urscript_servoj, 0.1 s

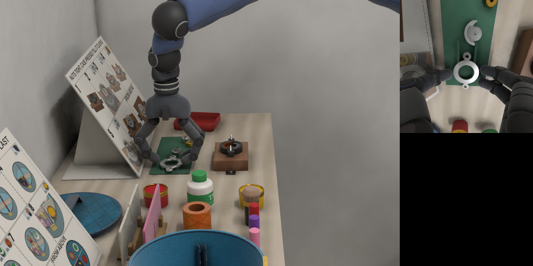R joints 115 33 -125 88 -70 21 -43, 867 -275 822, 0 0 -100, -100 -10 0, 55, tips 0 -41 165, 15 37 163, -15 37 164. Torso joints 504. Base. Camera 495 1182 1459, 19 -92 -36, -98 -18 -5
servoj([2.0113, 0.5768, -2.1748, 1.5427, -1.2287, 0.3620, -0.7483])
rq_move(163)
set_thumb([0.000, -0.041, 0.165])
set_index([0.015, 0.037, 0.163])
set_middle([-0.015, 0.037, 0.164])
set_torso([0.504])
set_base([0.000, 0.000, 0.0000])

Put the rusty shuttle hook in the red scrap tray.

servoj([2.0186, 0.5970, -2.1421, 1.5623, -1.2475, 0.3392, -0.5593])
rq_move(182)
set_thumb([0.000, -0.034, 0.158])
set_index([0.015, 0.032, 0.160])
set_middle([-0.015, 0.033, 0.160])
set_base([0.000, 0.000, 0.0001])
